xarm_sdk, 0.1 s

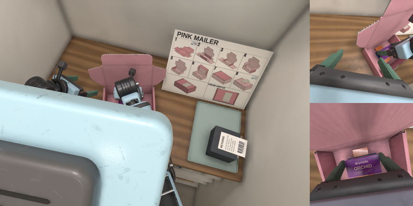R 558 -73 61, 31 2 -95, 9 -100 1, 99. L 551 106 155, 56 -41 -72, -55 -83 5, 105. Base. Camera 117 -156 915, 44 -4 -90, 5 -100 6
right.set_servo_cartesian([557.8, -72.5, 61.2, 179.7, -17.8, 5.4])
right.set_gripper_position(763)
left.set_servo_cartesian([550.5, 106.3, 155.0, 176.0, -43.6, -30.8])
left.set_gripper_position(813)
base.move(0.0, 0.0, 0.0)

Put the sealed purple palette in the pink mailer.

right.set_servo_cartesian([557.9, -71.6, 47.1, 179.9, -17.9, 5.4])
right.set_gripper_position(689)
left.set_servo_cartesian([550.5, 106.6, 154.8, 176.0, -43.6, -30.8])
